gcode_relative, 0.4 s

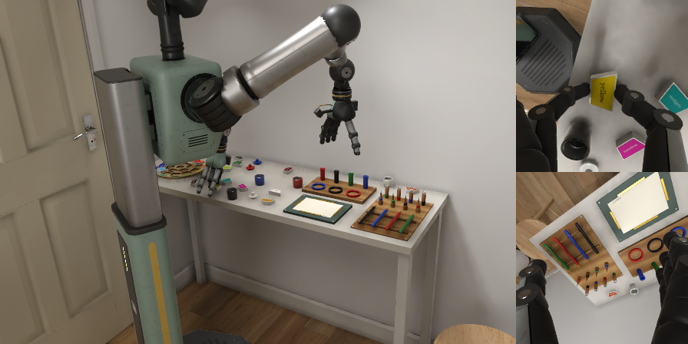R 523 -156 274, 0 0 -100, 0 100 0, 126, tips 0 -75 145, 23 74 147, 0 74 147, -23 74 147. L 258 304 37, -16 12 -98, 73 68 -3, 24, tips 0 22 145, 23 -96 135, 0 -20 146, -23 -97 134. Base. Camera -399 -1347 797, 43 82 -38, 88 -48 -6

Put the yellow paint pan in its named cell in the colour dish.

T2 G91 G1 X5.1 Y69.3 Z26.9 A0.4 B-0.1 C-29.9 S9.3
T2 M100 (index) 0.0 4.1 3.1
T2 M100 (ring) 0.0 4.4 3.3
